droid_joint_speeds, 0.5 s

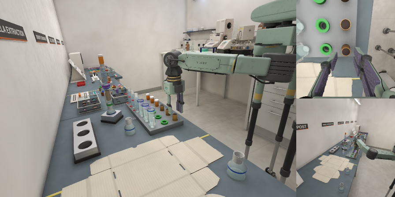R joints -56 98 84 97 81 95 33, 742 60 867, -1 0 -100, -97 -26 1, 40. Torso joints 609. Base. Camera 937 729 1200, -9 -93 -36, -99 13 -8

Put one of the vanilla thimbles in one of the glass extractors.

[-0.01, -0.01, 0.01, 0.01, 0.01, -0.01, -0.01, 0.66, 0.000, 0.000, 0.000, 0.000]
